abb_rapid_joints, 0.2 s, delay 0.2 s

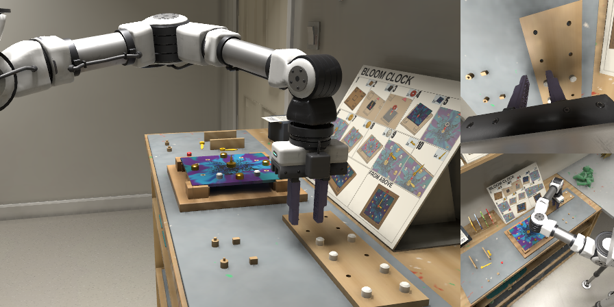R joints -2 99 97 97 81 82 26, 608 -381 880, 0 1 -100, 87 -49 -1, 31. Torso joints 616. Base. Camera 42 -823 1182, 65 71 -27, 74 -67 0
MoveAbsJ [-1.8,99.4,97.4,96.6,81.3,82.1,26.0], vmax, fine, tool0;
g_MoveTo 31.5;
Set_torso [616.2];
Set_base [0.0,0.0,0.0];

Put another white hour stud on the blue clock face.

MoveAbsJ [3.2,98.5,97.9,91.8,81.7,81.9,25.8], vmax, fine, tool0;
Set_base [0.0,-0.1,0.0];
